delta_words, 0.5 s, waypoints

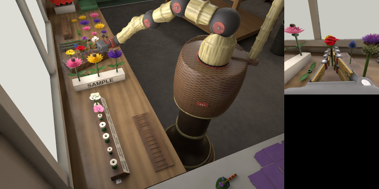R -412 807 1152, -84 0 -54, -54 1 84, 5. Base. Camera 1772, 0 73 68, 100 0 0

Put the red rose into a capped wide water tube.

R right 4 up 97 near 14 ccw 1 open 1 B500500500
